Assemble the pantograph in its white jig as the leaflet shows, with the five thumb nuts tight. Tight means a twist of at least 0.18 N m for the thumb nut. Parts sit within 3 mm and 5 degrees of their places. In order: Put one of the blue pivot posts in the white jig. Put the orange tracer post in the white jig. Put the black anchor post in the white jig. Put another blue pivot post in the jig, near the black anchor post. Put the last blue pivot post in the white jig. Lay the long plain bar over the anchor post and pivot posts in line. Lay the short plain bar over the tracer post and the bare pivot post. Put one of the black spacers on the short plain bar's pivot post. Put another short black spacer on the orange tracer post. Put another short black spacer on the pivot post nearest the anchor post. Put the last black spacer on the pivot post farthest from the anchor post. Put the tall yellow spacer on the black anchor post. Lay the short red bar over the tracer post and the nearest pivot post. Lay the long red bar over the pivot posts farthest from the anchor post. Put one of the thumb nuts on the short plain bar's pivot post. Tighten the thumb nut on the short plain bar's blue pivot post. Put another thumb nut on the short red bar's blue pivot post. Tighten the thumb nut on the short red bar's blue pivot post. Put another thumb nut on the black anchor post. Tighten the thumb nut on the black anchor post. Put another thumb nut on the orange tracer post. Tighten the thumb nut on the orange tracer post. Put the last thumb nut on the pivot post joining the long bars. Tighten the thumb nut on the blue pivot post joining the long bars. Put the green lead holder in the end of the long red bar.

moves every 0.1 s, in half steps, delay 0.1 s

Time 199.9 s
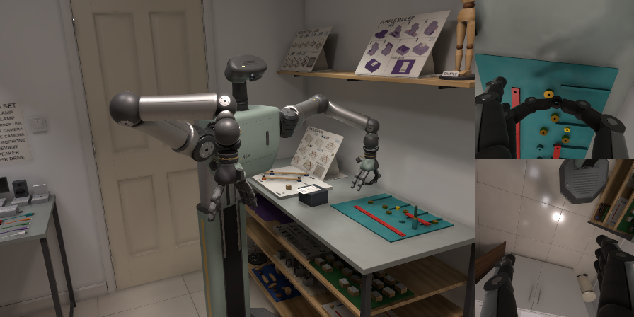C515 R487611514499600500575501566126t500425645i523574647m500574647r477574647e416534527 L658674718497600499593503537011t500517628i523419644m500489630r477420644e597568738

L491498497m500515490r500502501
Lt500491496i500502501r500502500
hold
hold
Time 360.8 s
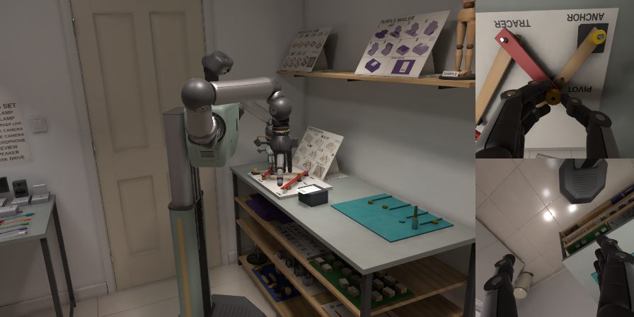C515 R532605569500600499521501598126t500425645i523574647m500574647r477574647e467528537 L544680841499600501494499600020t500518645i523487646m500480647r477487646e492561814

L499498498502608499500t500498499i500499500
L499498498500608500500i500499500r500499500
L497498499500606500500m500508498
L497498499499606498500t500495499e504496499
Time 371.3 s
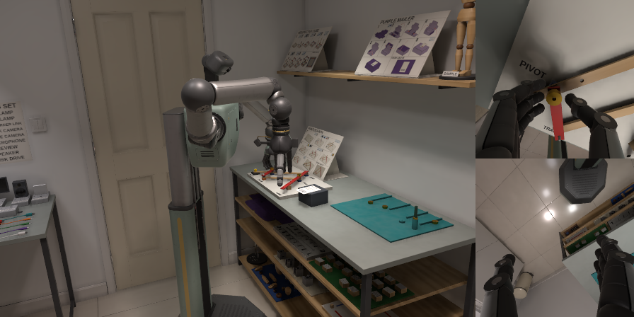C515 R532605569500600499521501598126t500425645i523574647m500574647r477574647e467528537 L545680840500600501585501447033t500526645i523477647m500475647r477477646e496557813

L497498499500392500500
L499498498500394500500
L497498499500392500500
L498498501500392500500e491514503
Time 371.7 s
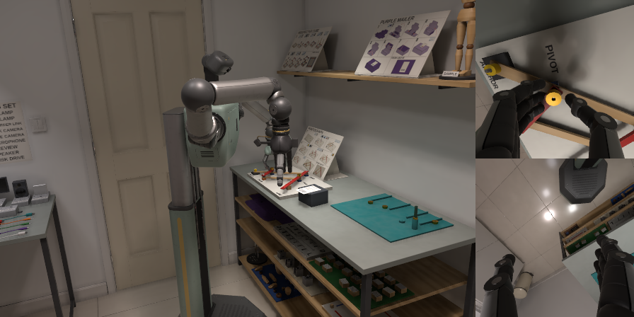C515 R532605569500600499521501598126t500425645i523574647m500574647r477574647e467528537 L545680840499600501597500525033t500526645i523477647m500475647r477477646e494558813

L496496501500394500500
L497498499501392502500
L496498499501394502500
L497498499500394500500
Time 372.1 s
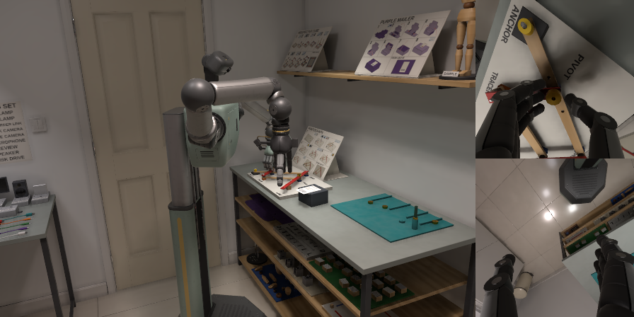C515 R532605569500600499521501598126t500425645i523574647m500574647r477574647e467528537 L545680840499600501549500587033t500526645i523477647m500475647r477476646e493561814

L498496501500394500500
L498496501500394500500e494512502
L497498499500392500500
L497498497500392500500
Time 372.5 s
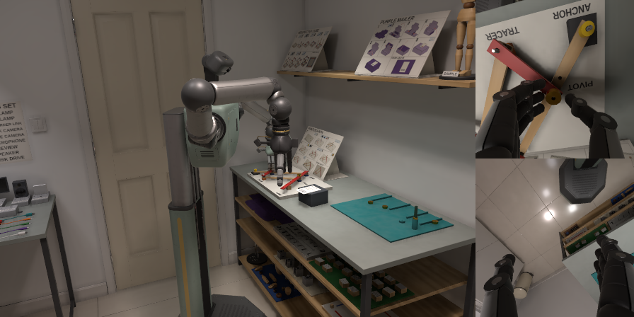C515 R532605569500600499521501598126t500425645i523574647m500574647r477574647e467528537 L545680841499600500472499596033t500526645i523477647m500475647r477476646e491562814

L495498497500394500500
L497498499500394500500e494516502
L497498499500394500500
L499498498500394500500
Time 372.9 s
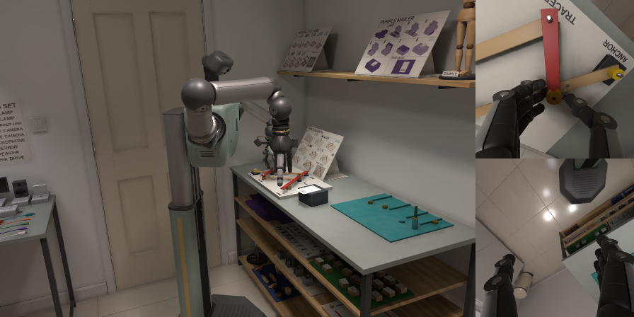C515 R532605569500600499521501598126t500425645i523574647m500574647r477574647e467528537 L544680841499600500417499555033t500526645i523477647m500475647r477476646e490564815

L495498497501394502500
L499496498500394500500
L499498498500394500500
L497498499500394500500e490516501
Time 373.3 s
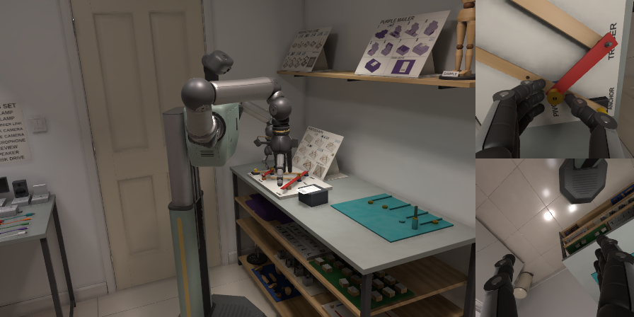C515 R532605569500600499521501598126t500425645i523574647m500574647r477574647e467528537 L544680840499600500405499470033t500526645i523477647m500475647r477476646e489566815

L497498499500394500500t500497499i500502500m500503499r500501500
L499496498500394500500t500494499i500505500m500506499r500505500
L499496498500400500500m500506500
L499498498500438500500t500495500i500505500m500505500r500505500
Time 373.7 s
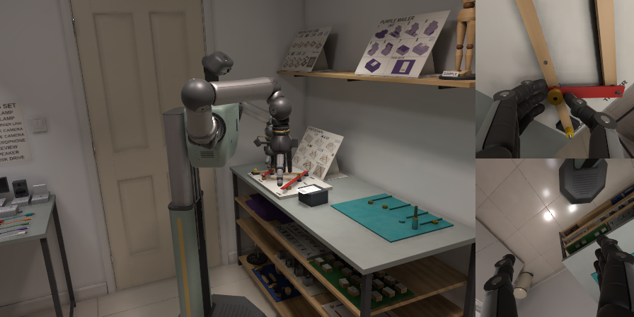C515 R532605569500600499521501598126t500425645i523574647m500574647r477574647e467528537 L544680840499600500455500411027t500523645i523479647m500479646r477479646e487568815

L497498499500478500500t500496500i500504500m500504500r500504500
Lt500498500i500501500m500500499r500501500
L497498499t500494498i500502499m500503499r500502499
L499498498502508499500t500489496i500504498m500505498r500504498
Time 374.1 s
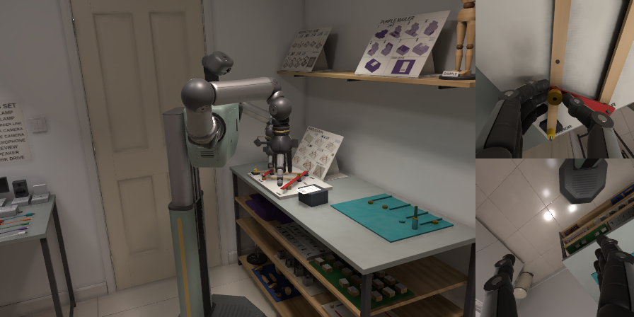C515 R532605569500600499521501598126t500425645i523574647m500574647r477574647e467528537 L544680840499600500472500404022t500521645i523483647m500481647r477483646e487569815

L497498499502544499500m500506498
L497498499500584500500t500489496i500505499m500509498r500505499
L497498499500604500500t500491497
L498498501499606498500m500511497
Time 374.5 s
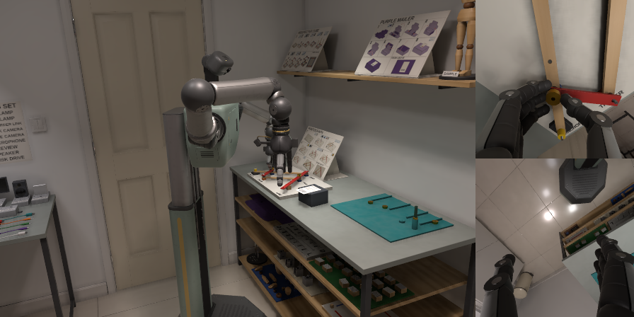C515 R532605569500600499521501598126t500425645i523574647m500574647r477574647e467528537 L544680840499600501435500424020t500517644i523487645m500480647r477487645e488567815

L498498501499608498500i500502500m500512497e502496499
L498498501500606500500
L497498499500606500500t500493498m500511497
L497498499500606500500t500494498i500499500m500509497
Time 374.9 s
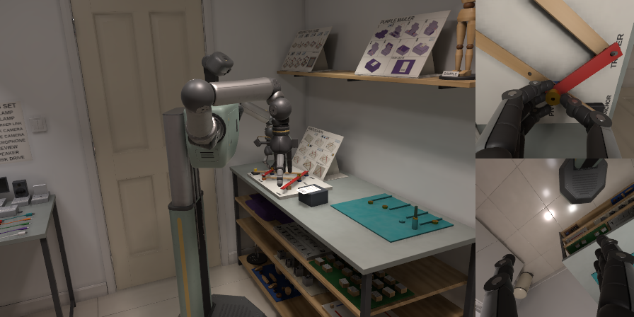C515 R532605569500600499521501598126t500425645i523574647m500574647r477574647e466529537 L544680841500600500400500493019t500517644i523490645m500480647r477489645e489565815

L499498498500608500500t500495499m500508498r500499501
L497498499500606500500t500496499
L497498499500608500500i500498501m500507498r500498501
L500498500500606500500t500497499e504498501
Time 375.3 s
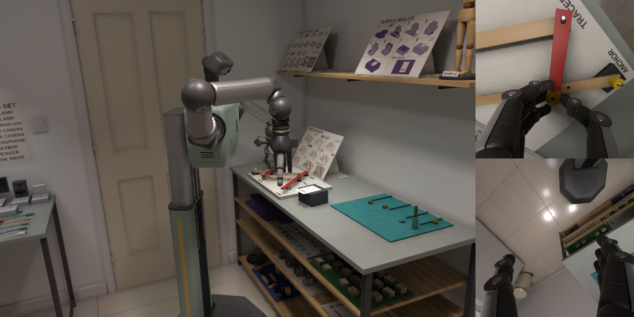C515 R532605569500600499521501598126t500425645i523574647m500574647r477574647e466529537 L544680841499600500426499567020t500517644i523489645m500480647r477488645e491563814

L500500500500606500500
L500500500499606498500t500498499i500499500m500506498r500499500
L497498499500608500500i500499500r500499500
L497498499502608499500
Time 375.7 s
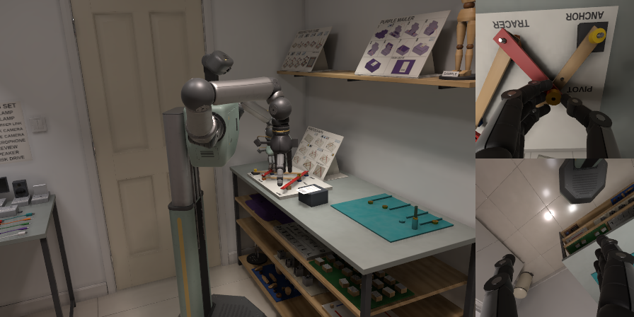C515 R532605569500600499521501598126t500425645i523574647m500574647r477574647e467528537 L544680841499600500496500600021t500518645i523487646m500480647r477487646e492562814

L499500498501608497500t500496499m500507498
L499498498499606498500t500495498i500501500m500508498
L497498499500604500500t500494498r500501500e504496499
L497498499500606500500
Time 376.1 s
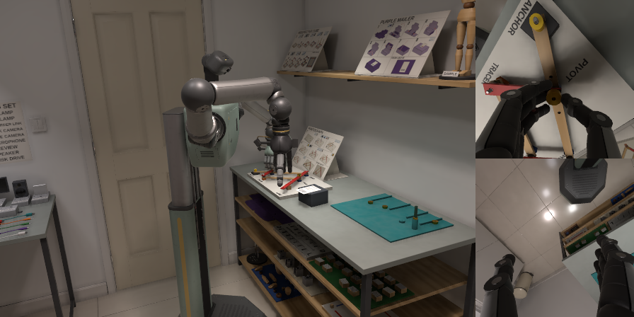C515 R532605569500600499521501598126t500425645i523574647m500574647r477574647e467528537 L545680841499600500569500572020t500518645i523487646m500481647r477486646e494560814

L499498498500606500500
L497498499499608498500
L497498499499608498500
L497498499501606497500t500495499
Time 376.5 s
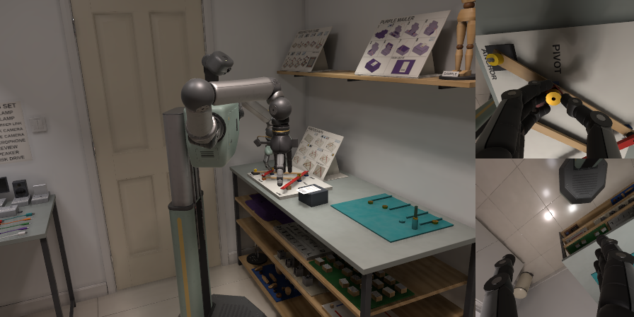C515 R532605569500600499521501598126t500425645i523574647m500574647r477574647e467528537 L545680840499600500599501510020t500518644i523488646m500480647r477487646e495558813

L497498497502606499500e504494499
L497498497500608500500t500496499
L497500497500606500500m500506499r500499500
L496500499499600498500t500497499i500499500m500505499
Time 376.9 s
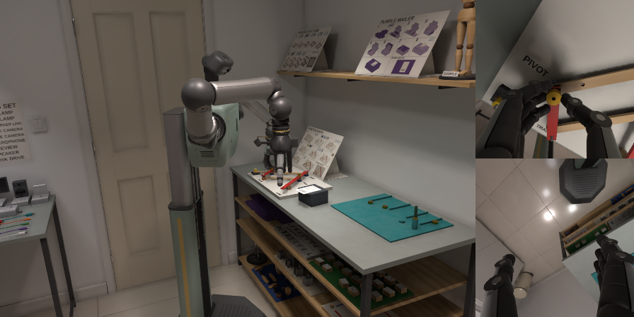C515 R532605569500600499521501598126t500425645i523574647m500574647r477574647e467528537 L545680840499600501570501429020t500518645i523488646m500481647r477487646e497556813

L497498499499564498500t500499500i500499500m500501500r500499500
L497498499500522500500t500501500m500499500
hold
Lt500501500i500499500m500499500r500499500
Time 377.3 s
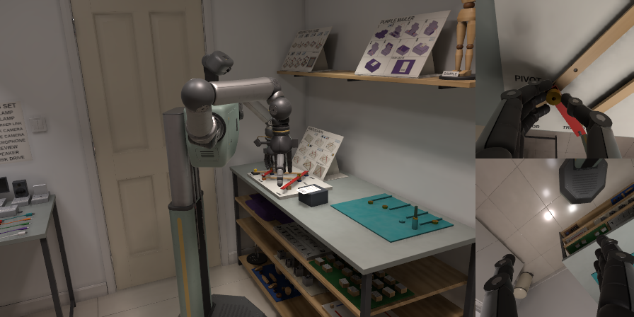C515 R532605569500600499521501598126t500425645i523574647m500574647r477574647e467528537 L545680840500600501539501408022t500519645i523487646m500479647r477486646e498554812

Lt500501500i500498500
Lt500503500i500496500m500497500r500496500
Lt500507499i500491500m500494499r500492500
Lt500506500i500492501m500496500r500492501
Lt500504500i500493501m500499500
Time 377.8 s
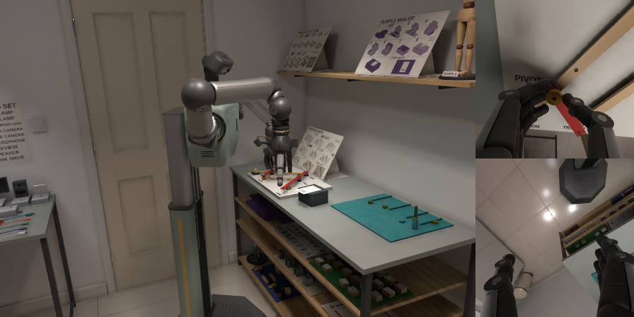C515 R532605569500600499521501598126t500425645i523574647m500574647r477574647e467528537 L545680840499600501539501408028t500522645i523483646m500477647r477483646e498555812

Lm500501500
Lr500498500
hold
hold
L500498500500456500500
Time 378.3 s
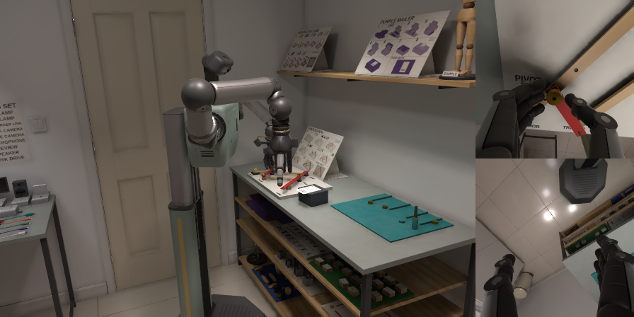C515 R532605569500600499521501598126t500425645i523574647m500574647r477574647e467528537 L545680840499600501539501408033t500526645i523477647m500476647r477476646e498555812

L500498500500412500500
L500498500500394500500e489514504
L497498499500394500500
L497498499500392500500
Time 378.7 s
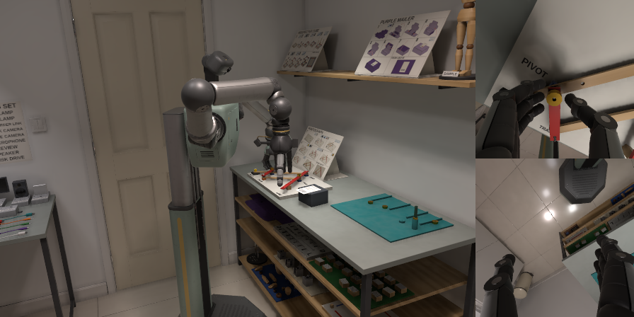C515 R532605569500600499521501598126t500425645i523574647m500574647r477574647e467528537 L545681840500600501585501448033t500526645i523477647m500476647r477476646e496556813

L497498499500394500500
L499498498500394500500
L498498501501392502500
L498498501501394502500e491514503
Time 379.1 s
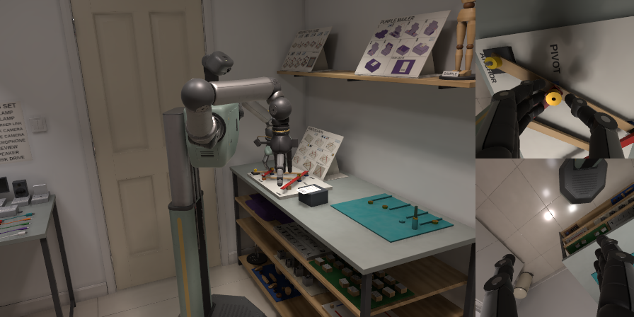C515 R532605569500600499521501598126t500425645i523574647m500574647r477574647e467528537 L545681840500600501597500524033t500526645i523477647m500476647r477476646e495558813

L498498501500392500500
L497496499500392500500
L496496499500394500500
L497498499500394500500
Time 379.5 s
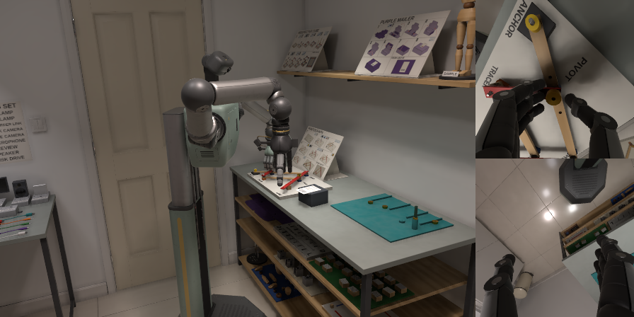C515 R532605569500600499521501598126t500425645i523574647m500574647r477574647e467528537 L545680841500600500540500591033t500526645i523477647m500476647r477476646e493561814

L497498499501394502500
L497498499501394502500
L497498499500392500500e492516503
L496498499500394500500
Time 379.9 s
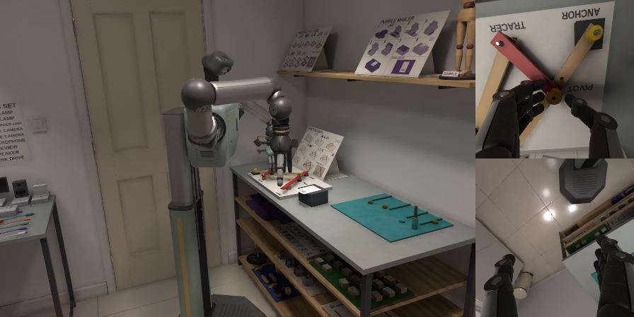C515 R532605569500600499521501598126t500425645i523574647m500574647r477574647e467528537 L544681841499600501463499593033t500526645i523477647m500476647r477476646e491563814

L497496499500394500500
L497498499500394500500
L499498498502392499500
L497498499500392500500
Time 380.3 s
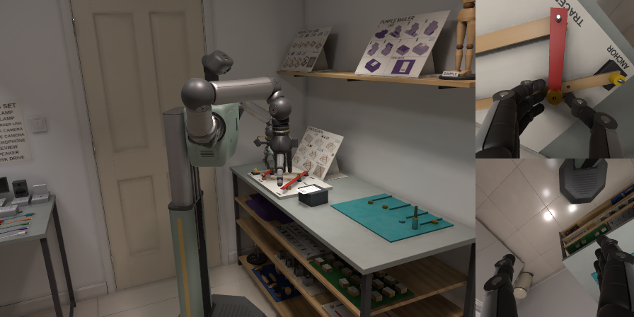C515 R532605569500600499521501598126t500425645i523574647m500574647r477574647e467528537 L544681841499600500412499547033t500526645i523477647m500476647r477476646e490564815

L497496497500392500500e490512501
L497496497500392500500
L499498498500396500500
L497498499500394500500
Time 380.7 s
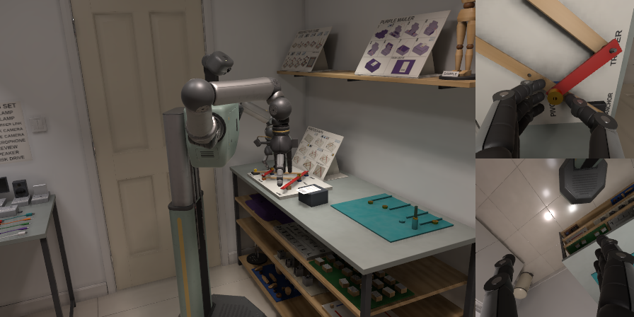C515 R532605569500600499521501598126t500425645i523574647m500574647r477574647e467528537 L544680840499600500408500460032t500526645i523477647m500476647r477476646e488566815

L499498498500394500500t500498500i500502500m500502500r500501500
L499498498500392500500t500495500i500505500m500506500r500504500
L499498498500400500500e492514503
L497496499500436500500t500495500i500505500m500506500r500504500
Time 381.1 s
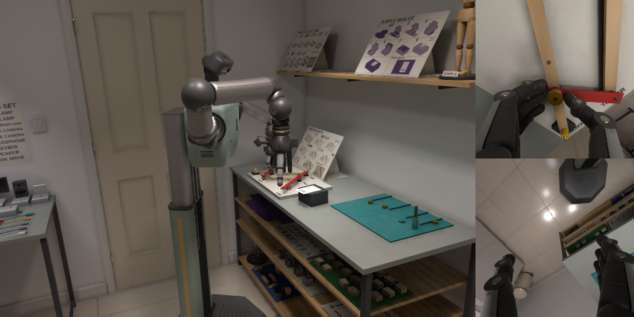C515 R532605569500600499521501598126t500425645i523574647m500574647r477574647e467528537 L544681840499600500463500407025t500522645i523480647m500480647r477479646e487568815

Lt500495500i500504500m500504500r500504500
L497498499t500499500i500501500m500501500r500499500
L499498498500500500500t500495498i500501499m500503498r500501499
Lt500491497i500503499m500506498r500503499
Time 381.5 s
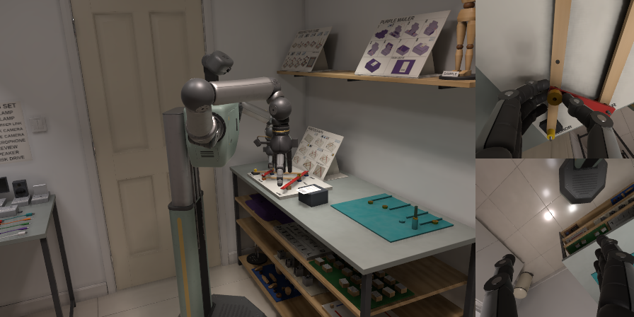C515 R532605569500600499521501598126t500425645i523574647m500574647r477574647e467528537 L545680840499600500472500404022t500521645i523483646m500481647r477481646e487569815

L497498499500508500500t500488495i500505498m500508497r500506498
L496498499500544500500
L497498499499584498500t500489496i500504499m500510497r500504499
L497498499501604497500t500491497m500511497
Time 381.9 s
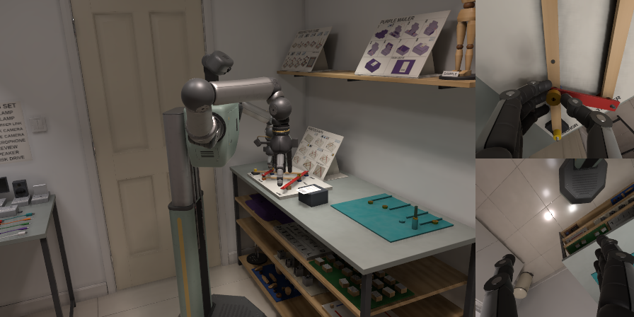C515 R532605569500600499521501598126t500425645i523574647m500574647r477574647e467528537 L544681840499600500444500417019t500517644i523487645m500480647r477486644e488568815

L498498501502608499500
L498498501500608500500t500491497i500501500m500512497r500501500
L498498501500608500500e508496499
L498498501500606500500
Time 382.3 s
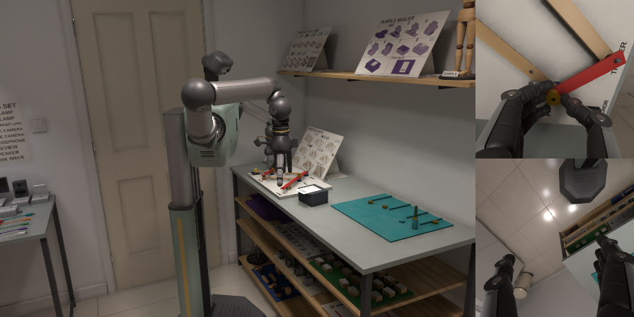C515 R532605569500600499521501598126t500425645i523574647m500574647r477574647e467528537 L544680840499600501401499484019t500517644i523489645m500480647r477487644e489565815

L498498501500606500500
L497498499500608500500t500492497
L499498498500606500500t500493498m500511497r500499501
L500498500500608500500t500494498i500499500
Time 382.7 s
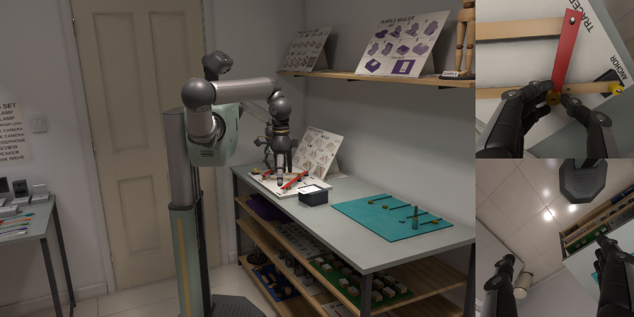C515 R532605569500600499521501598126t500425645i523574647m500574647r477574647e467528537 L544680841499600501414499550019t500517644i523489645m500480647r477487644e490564815

L498498501500608500500e502496499
L497498499500606500500t500494498m500509497r500499500
L499498498500608500500
R497498499 L499498498500608500500t500495498
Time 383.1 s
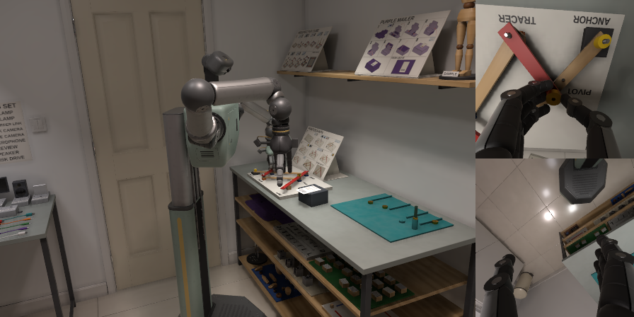C515 R532605569500600499521501598126t500425645i523574647m500574647r477574647e467528537 L544680841499600500486499599020t500518644i523488645m500481647r477486645e492562814

L499498498499608498500i500499501
L499498498501606497500m500510497
L499498498502608499500t500494498
L497498499500608500500t500493498e502496499
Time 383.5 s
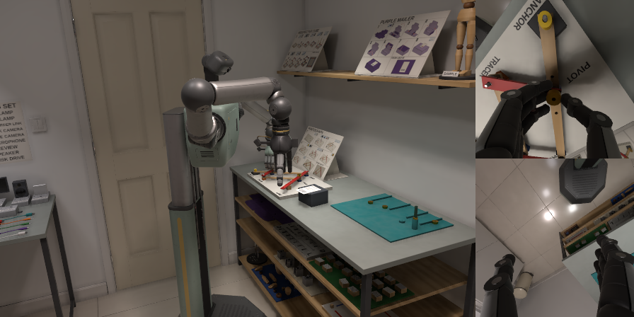C515 R532605569500600499521501598126t500425645i523574647m500574647r477574647e467528537 L545680841499600501561500579020t500518644i523487646m500481647r477486645e494560814

L499498498500608500500i500501500
L499498498499606498500
L499498498499606498500t500494498
L497498499502608499500m500508498
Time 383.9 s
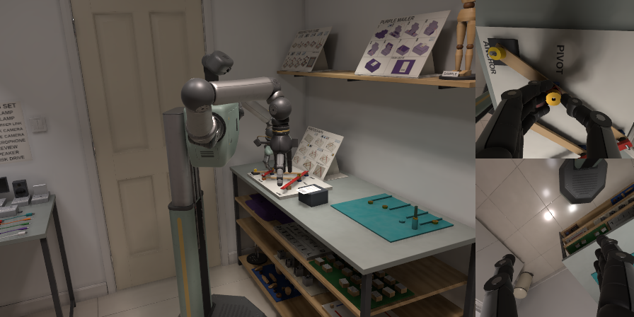C515 R532605569500600499521501598126t500425645i523574647m500574647r477574647e467528537 L545681840499600500599501511020t500518645i523488645m500481647r477486645e495558813

L497498499502608499500t500495499i500499500
L497498497500608500500
L497498497499608498500t500496499r500499501e504494499
L497498497499608498500
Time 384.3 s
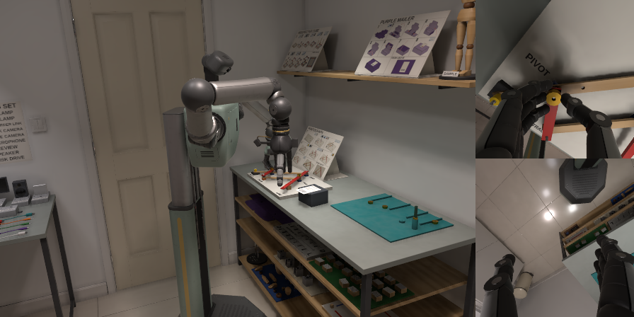C515 R532605569500600499521501598126t500425645i523574647m500574647r477574647e467528537 L545680840499600501577501436020t500518645i523487646m500481647r477486645e496556813

L497498499499600498500t500497499m500506498
L496498499500562500500t500499500m500502500r500501500
L497498499500524500500t500501500m500499500r500501499
Li500499500r500500499
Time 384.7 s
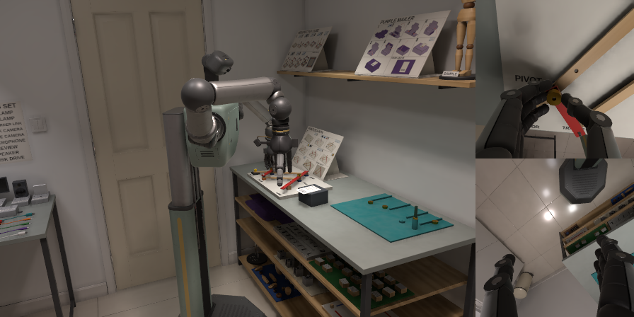C515 R532605569500600499521501598126t500425645i523574647m500574647r477574647e467528537 L545680840500600501538501408022t500519645i523487646m500480647r477485646e498555813

Lt500501500m500499500r500499499
Lt500501500i500498500m500499500r500498500
Lt500503500i500496500m500497500r500496500
Lt500507500i500492501m500495500r500493501
L497498499t500506499i500492501m500497499
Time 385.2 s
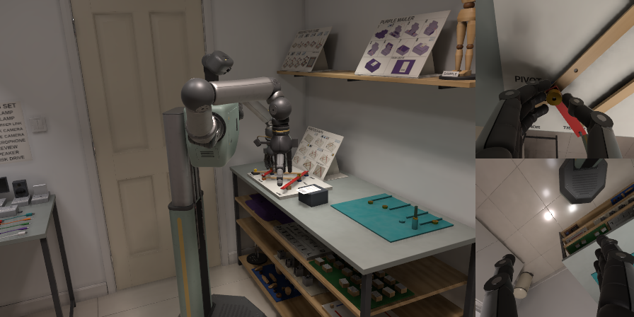C515 R532605569500600499521501598126t500425645i523574647m500574647r477574647e467528537 L545681840500600501538501408028t500522645i523483646m500477647r477482645e498555813

Lt500504499r500495501
Li500496501r500497501
Li500498500
Li500498500
Lr500499500
hold
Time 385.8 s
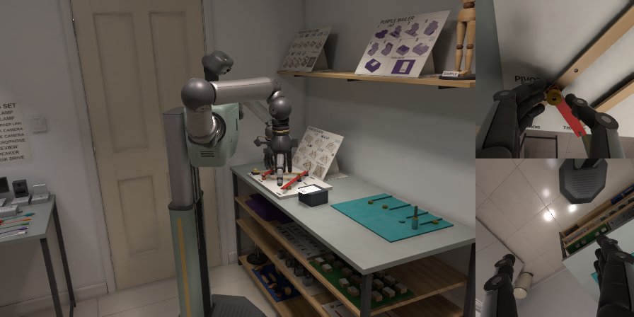C515 R532605569500600499521501598126t500425645i523574647m500574647r477574647e467528537 L545681840500600501538501408033t500526645i523476647m500476647r477477647e498555813

hold
L497498499500456500500
L498498501500410500500
L500498500500394500500
L499498498500394500500e489516504
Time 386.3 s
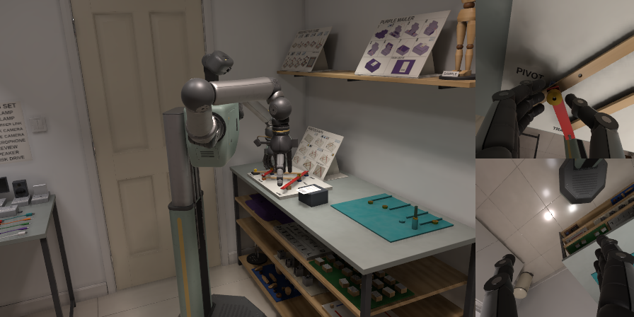C515 R532605569500600499521501598126t500425645i523574647m500574647r477574647e467528537 L545681841500600501573501431033t500526645i523476647m500476647r477476646e497556813

L499498498500392500500
L497496499500392500500
L496496501501390502500
L498498501501392502500
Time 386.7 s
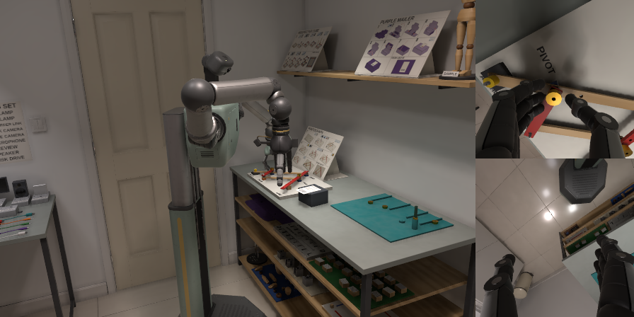C515 R532605569500600499521501598126t500425645i523574647m500574647r477574647e467528537 L545680841500600501600500506033t500526645i523476647m500476647r477476646e494558813

L497500499500394500500
L497498499500392500500
L496496501500392500500
L498496501500392500500e491514503
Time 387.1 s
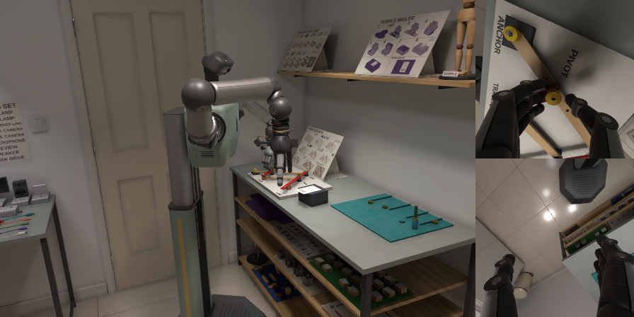C515 R532605569500600499521501598126t500425645i523574647m500574647r477574647e467528537 L545681841499600501566500575033t500526645i523476647m500476647r477476646e493560814

L497498499500392500500
L497498499500394500500t500499500i500502500m500502500r500501500
L496498499500392500500t500496500i500505500m500505500r500505500
L497496499500400500500t500492500
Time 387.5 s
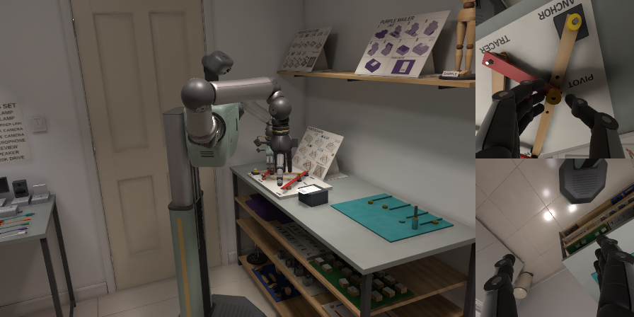C515 R532605569500600499521501598126t500425645i523574647m500574647r477574647e467528537 L545681841500600501491499600032t500526645i523477647m500476647r477477646e491562814

L497498497500436500500t500496500i500505500m500505500r500505500
L497498499t500496500i500505500m500505500r500505500
Lt500496500i500505500m500500499r500504500
Lt500498500i500501500m500501500r500500499
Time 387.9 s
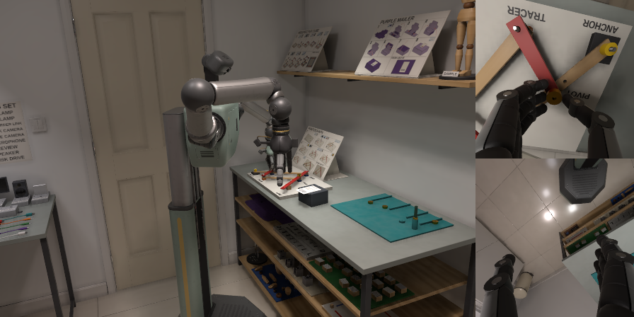C515 R532605569500600499521501598126t500425645i523574647m500574647r477574647e467528537 L544681841500600501454499589023t500521645i523482647m500480647r477483646e491562814

L497498499500506500500t500493498i500502499m500504499r500502499
L497498499500538500500t500488495i500504497m500509497r500505498
L499498498500572500500t500486494i500506497m500511496r500506498e502498499
L499498498500588500500t500486494i500507498m500513496r500507498
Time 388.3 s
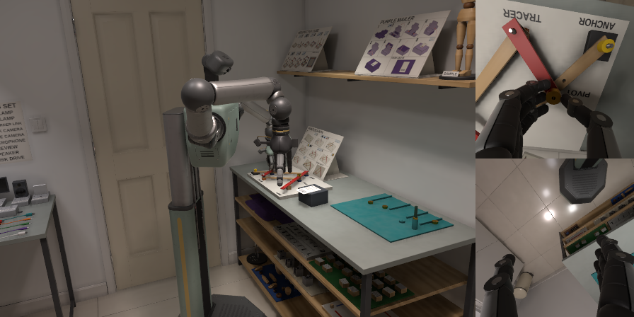C515 R532605569500600499521501598126t500425645i523574647m500574647r477574647e467528537 L544681841499600501472499596020t500517644i523486645m500480647r477486645e492562814

L499496498500592500500i500504499
L499496496500592500500t500488496
L499498496500592500500i500501500m500515496
L497498497499592498500
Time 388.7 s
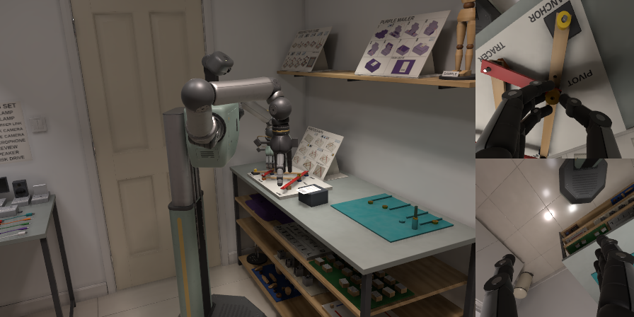C515 R532605569500600499521501598126t500425645i523574647m500574647r477574647e466528537 L545681841499600500539500592019t500516643i523491644m500479647r477491644e493560814

L497498497499590498500e500496500
L495498497502590499500t500490496m500514496
L496498499502590499500i500499501m500512497r500499501
L496498499500586500500t500492497m500511497
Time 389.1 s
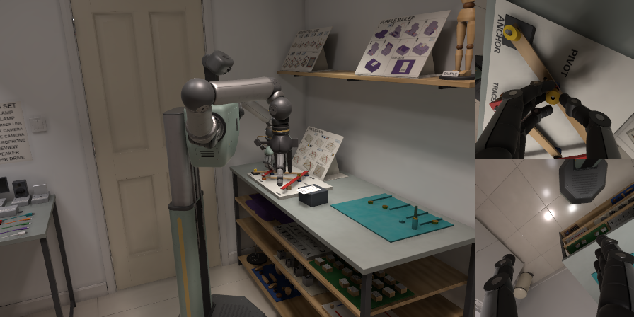C515 R532605569500600499521501598126t500425645i523574647m500574647r477574647e466528537 L545681840499600501588500547019t500516644i523491644m500480647r477491644e494559814

L496498499500584500500i500498501r500498501
L496498499502580499500t500493498
L496498499501580497500t500494498m500509498r500498501
L496498499499580498500t500494498i500499500m500510497
